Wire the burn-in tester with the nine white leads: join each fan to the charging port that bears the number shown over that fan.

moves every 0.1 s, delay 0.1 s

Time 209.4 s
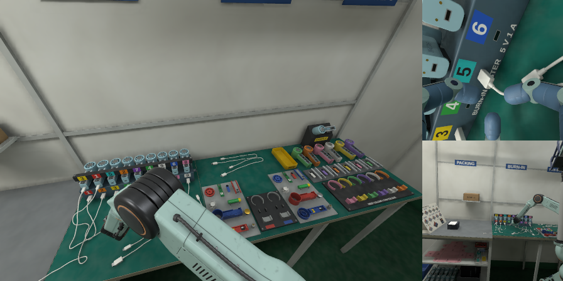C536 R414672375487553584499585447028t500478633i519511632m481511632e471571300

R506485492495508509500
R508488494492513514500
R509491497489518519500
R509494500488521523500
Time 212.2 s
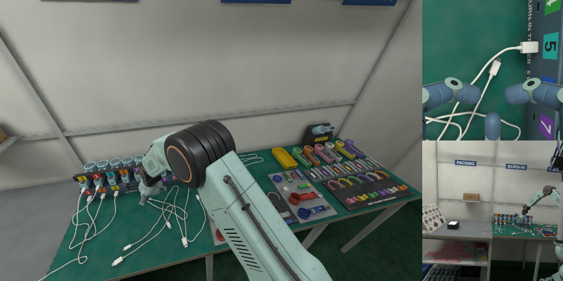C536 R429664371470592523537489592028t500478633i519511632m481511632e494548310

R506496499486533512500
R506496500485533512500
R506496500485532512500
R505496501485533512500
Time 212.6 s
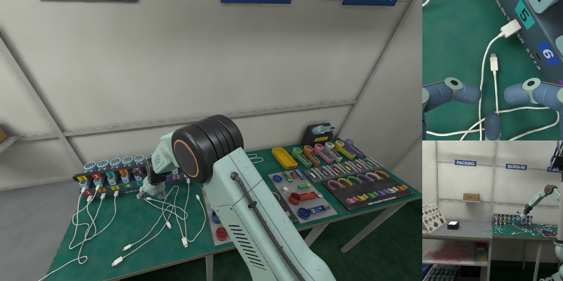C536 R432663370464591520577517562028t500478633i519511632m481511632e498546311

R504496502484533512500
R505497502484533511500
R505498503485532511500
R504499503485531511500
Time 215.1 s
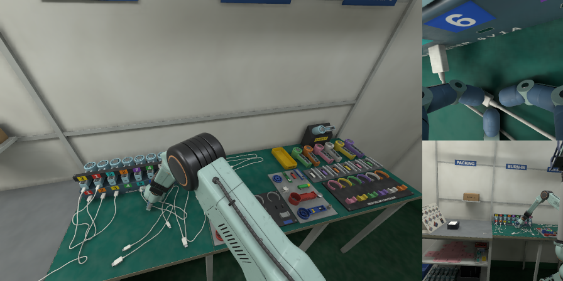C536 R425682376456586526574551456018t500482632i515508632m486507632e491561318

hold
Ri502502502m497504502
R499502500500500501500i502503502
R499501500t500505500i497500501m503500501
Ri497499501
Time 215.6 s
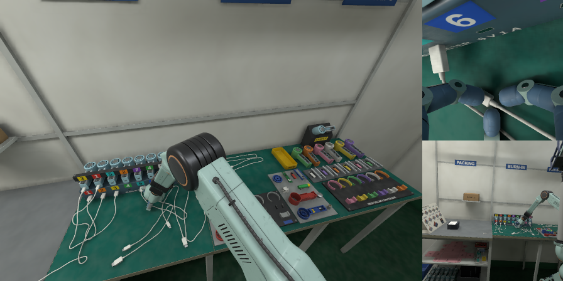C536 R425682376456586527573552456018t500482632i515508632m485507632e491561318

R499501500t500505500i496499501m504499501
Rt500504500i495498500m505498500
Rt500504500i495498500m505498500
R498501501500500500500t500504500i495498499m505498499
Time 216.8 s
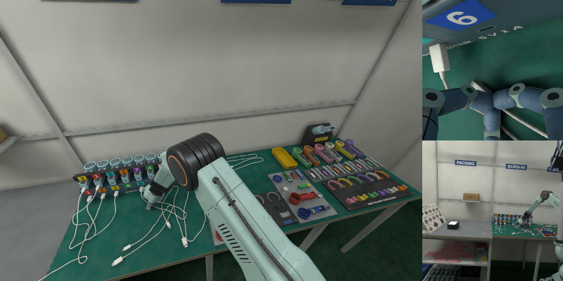C536 R425682376456586526573552456001t500493631i507504633m491504633e491561318

R500499500t500505497i491495493m510495493
R503497498
R506494496
R509488495m509496494
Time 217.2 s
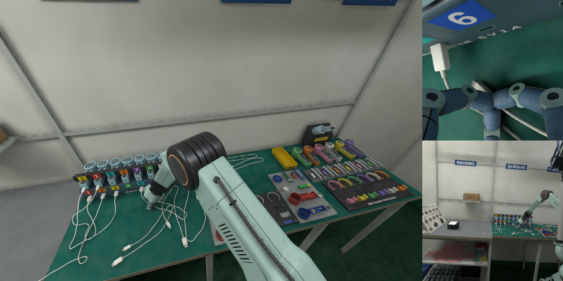C536 R426681375456586526573552456000t500493631i508504633m492504633e492560318

R510484494
R508483496
R505487497
R503494498
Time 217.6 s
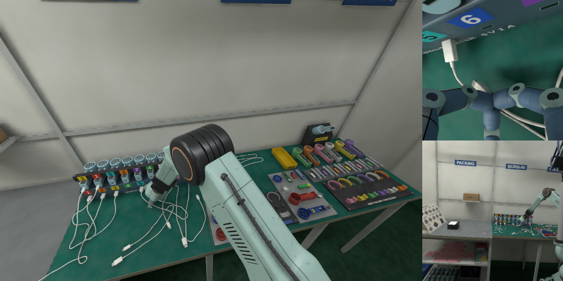C536 R429674373455585527573552456000t500493631i508504633m492504633e495554316

hold
hold
Rm510495493
R500498500i490495493
R498490500500501500500i490495492
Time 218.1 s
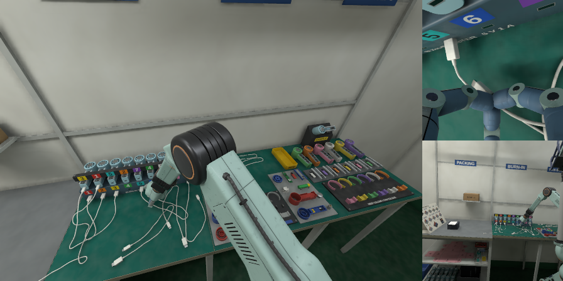C536 R429673373456586526573552456000t500493631i508504633m492504633e496552315

R494482500501503501500m510495492
R483476499504509504500
R472475498506515507500
R470483497506521507500
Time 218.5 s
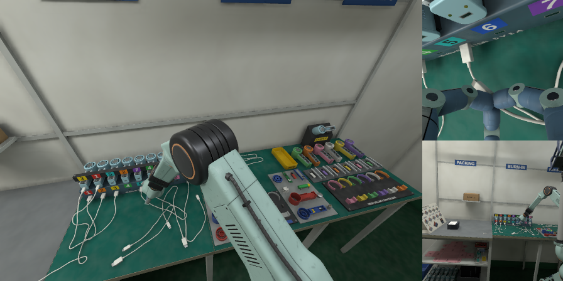C536 R426666373455584532569555453000t500493631i508504633m492504633e495549312

R472490498506525505500
R469492499505526504500
R465491498504526504500
R460489497503525505500
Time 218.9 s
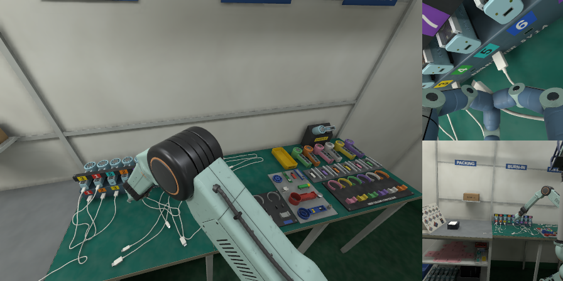C536 R413660373463576553545565438000t500493631i508503633m492504633e487550304

R456490495500523505500
R455494492497520504500
R458500489495516503500
R466504493494511502500
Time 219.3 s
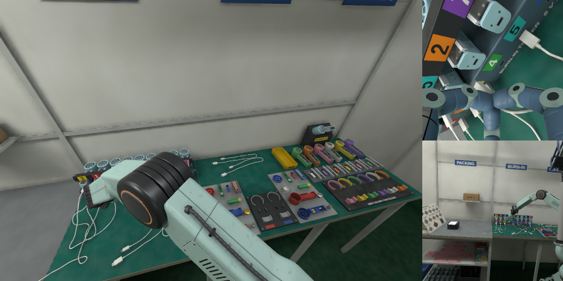C536 R396656371479575563518566427000t500493631i508503633m492504633e474562299

R476506502495506501500
R486505508497503501500
R493504510
R498502508
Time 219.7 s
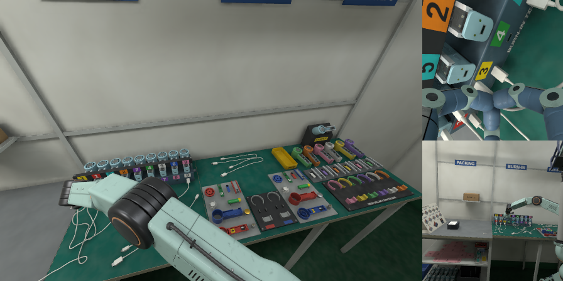C536 R385659370485579559508561421000t500493631i508503633m492504633e467577298

hold
hold
hold
hold
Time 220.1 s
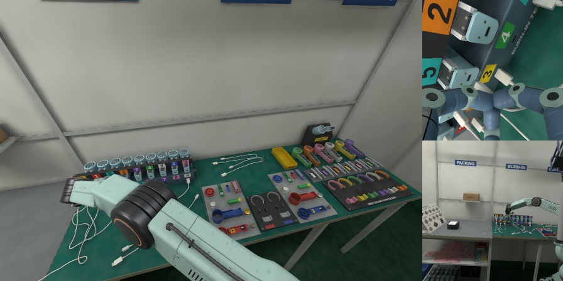C536 R384660372485579559507561421000t500493631i508503633m492504633e467579299

hold
R499500501501501498500
R499499502503503495500
R499500502504503495500
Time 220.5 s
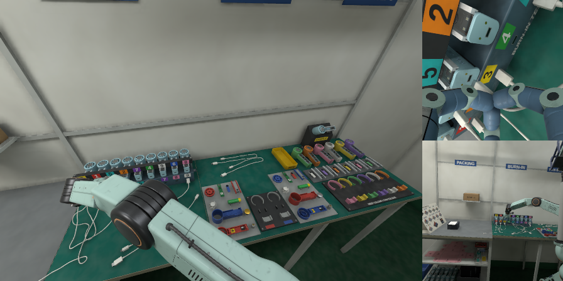C536 R384659373486579560508561421000t500493631i508503633m492504633e466580299

R499500502503502496500
R499500501502501498500
R500500500501501499500
hold
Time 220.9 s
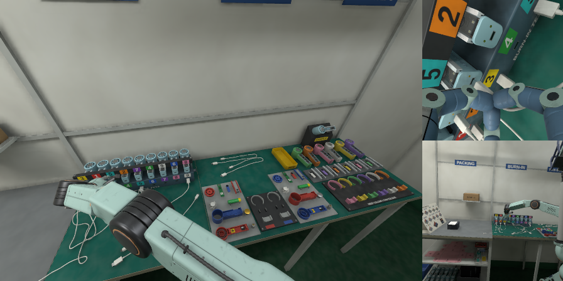C536 R384659374493577564509564424000t500493631i508503633m492504633e464586297

hold
hold
R499501501
R498502502
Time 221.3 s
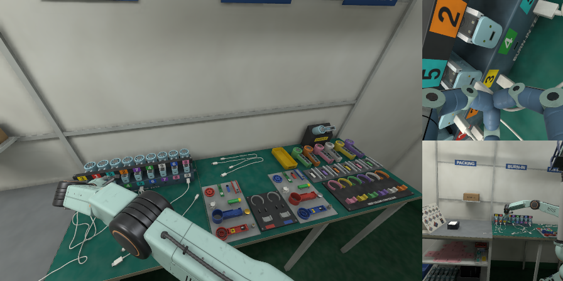C536 R384659373493577564509564424000t500493631i508503633m492504633e464586297

R499503502
R499502502
R499500503
R499500503
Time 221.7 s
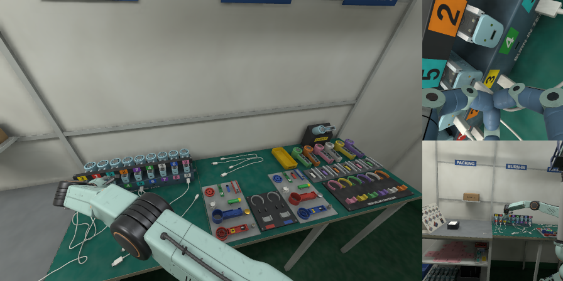C536 R384660374493577564509564424000t500493631i508504633m492504633e463589297

R500500504
R500500505
R499500505
hold
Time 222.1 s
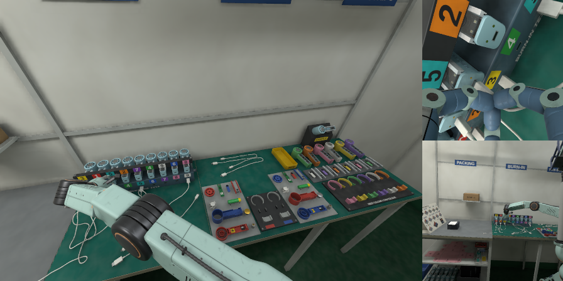C536 R384660375493577564509564424000t500494631i508504633m492504633e463590298

hold
hold
R500500505t500506496i488493491m512493491
R500500507t500508494i485491488m514492488
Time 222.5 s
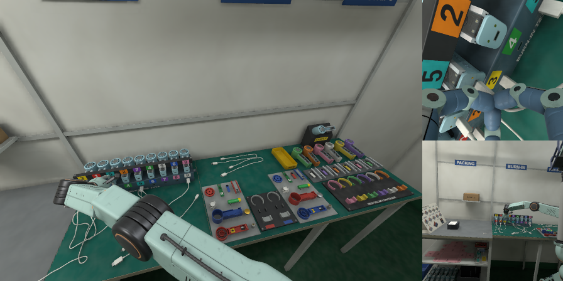C536 R383660375493577564509564424000t500494631i508505633m492505633e463591298

R499500509m515491487
R499500508t500508494i485491487
R499501510
R499501511
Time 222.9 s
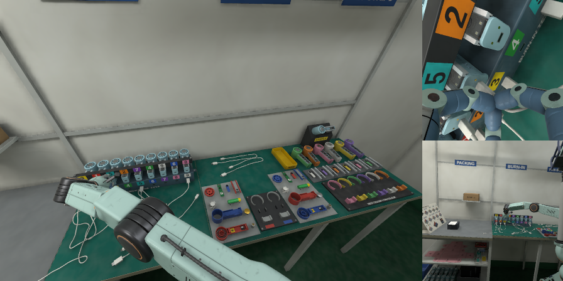C536 R383660377493577564509564424000t500495630i508506633m492506633e463594299

R499501510
hold
R500502507
R501502504
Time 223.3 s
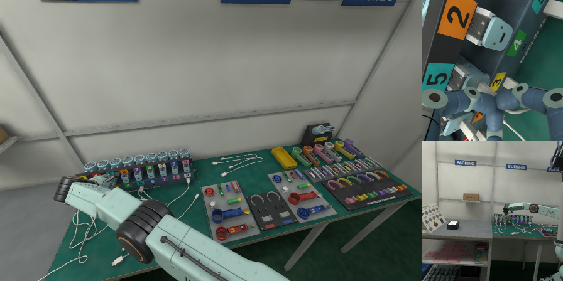C536 R382660377493577563509564424001t500496630i509507633m493507632e463597299

R501502502
R502501500
R502501499
R501501498
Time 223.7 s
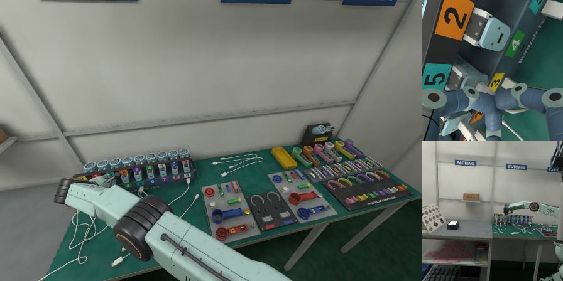C536 R383660376493577564509564424000t500495630i508505633m492506632e463592298

hold
hold
hold
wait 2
R500500499501500500500t500507495i486493488m513493489
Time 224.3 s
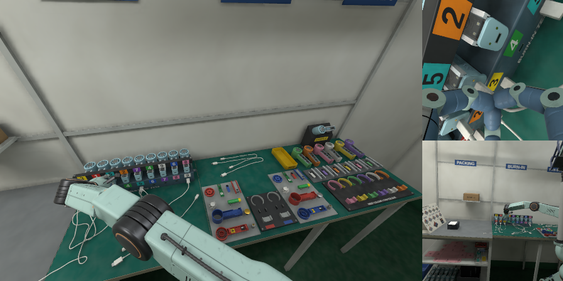C536 R383660376493577564509564424000t500494631i508504633m492504633e463591298

R500500499502500500500t500500498i494497494m505497494
R500500499504500500500t500492501i503502498m497502498
R500500498506500501500t500490502i506504500m494504500
R500499498508500501500t500491502i507506500m493505501
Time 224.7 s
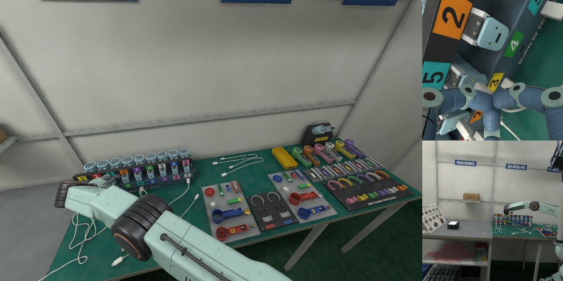C536 R384660376493574567509568427003t500490631i509504631m492504631e463590297

R500499497509500501500t500494501i508506501m493504501
R501500496508500501500t500493501i507505501m493504501
R501499494507500501500t500494500
R502497492505500501500t500496500
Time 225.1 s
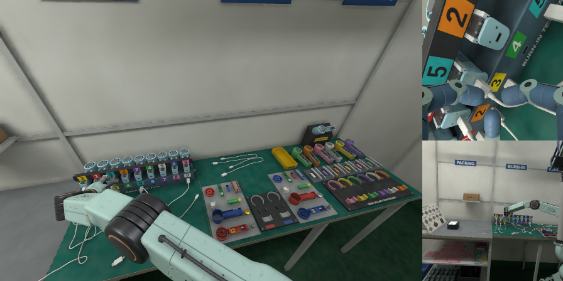C536 R384660375492565576508576436023t500480633i518510633m483510632e463586295

R502496490503500500500
R503494490
R502494491
R502496494
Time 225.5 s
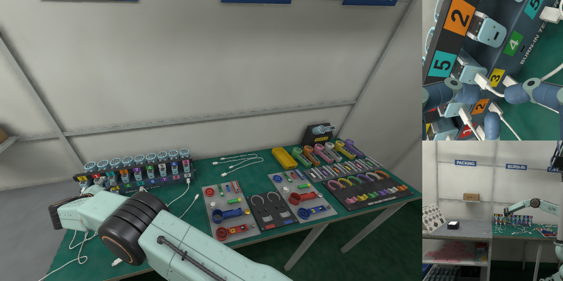C536 R385657371492561578507579439028t500478633i519511633m481511633e463581293

hold
R500500500
hold
R500499499
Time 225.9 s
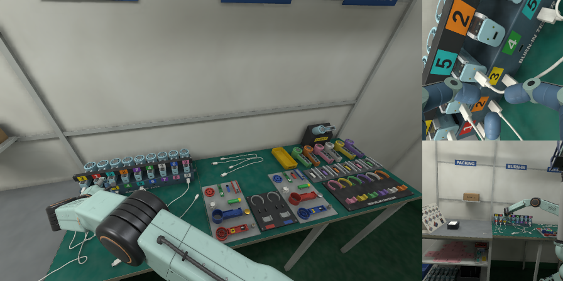C536 R385657370492562578507579439028t500478633i519511633m481511633e463580292

R500493496500499500500
R499485494500497500500
R497479495501492499500
R495476498502486497500
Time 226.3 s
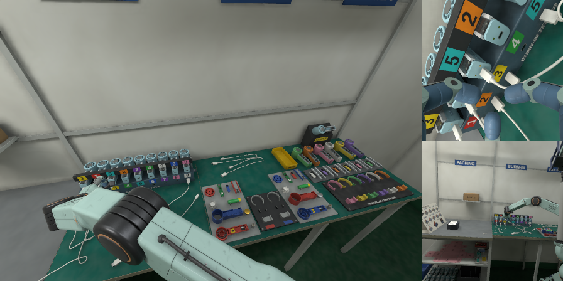C536 R384652368489561578510579439028t500478633i519511633m481511633e464576292

R493480501503479495500
R492486504504473493500
R494493502504468492500
R497499497503465491500
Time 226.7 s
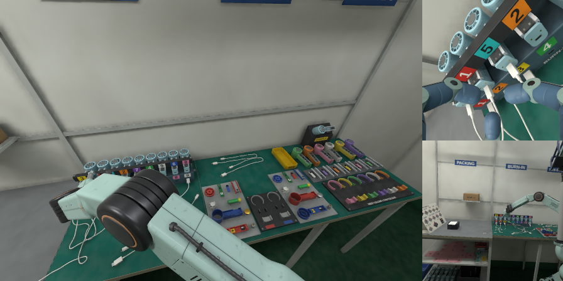C536 R380645368468559574536580451028t500478633i519511633m481511633e470565293

R502505489501464490500
R508509483500464489500
R515511476499464489500
R522513469498464489500
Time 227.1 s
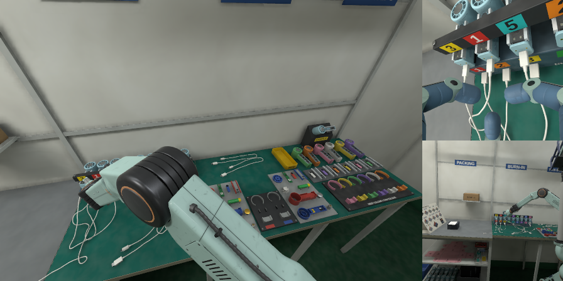C536 R381647362444565551566572480028t500478633i519511633m481511633e478555298

R531515463496464488500
R539516459495465489500
R545515457494467489500
R546513457493469490500
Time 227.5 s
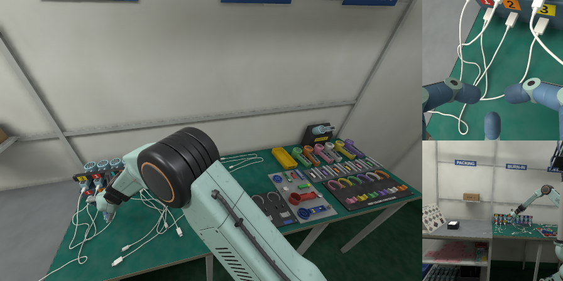C536 R395653345438577515578560516028t500478633i519511633m481511633e487547300

R548512458492472490500
R546511461491475491500
R540511464492478493500
R532512470493483494500
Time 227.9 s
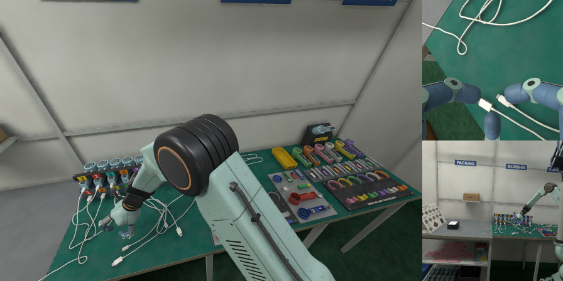C536 R415658326449584483574553541028t500478633i519511633m481511633e494541301

R519512478495489496500
R508512486496493498500
R501508494498497499500
hold
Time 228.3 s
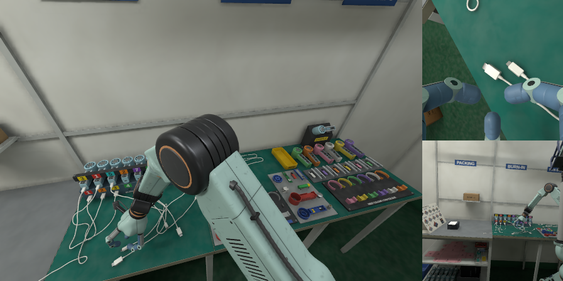C536 R422663317456585470570553548028t500478633i519511633m481511633e494542303

R500500500
hold
R500499500
R501493502500499500500
R502486504500498500500
